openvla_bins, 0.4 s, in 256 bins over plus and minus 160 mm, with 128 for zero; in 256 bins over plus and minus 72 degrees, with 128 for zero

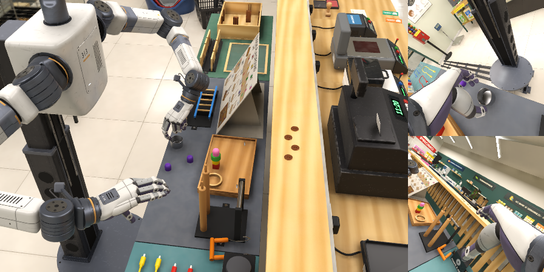R -143 162 1024, 56 37 74, 64 -76 -11, 96, tips 15 -12 123, 21 106 124, 4 106 125, -13 107 122, -28 104 102. L -109 -17 1619, 2 77 64, 75 -43 49, 62, tips 15 -8 125, 24 -85 125, 7 -85 126, -10 -40 66, -21 -39 59. Camera 1887, -2 -77 -64

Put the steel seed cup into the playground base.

128 128 128 128 128 128 255 128 128 128 128 128 128 128 128 128 128 128 128 128 128 128 128 129 129 128 128 128 165 128 128 128 128 128 128 128 128 128 128 128 128 128 128 128
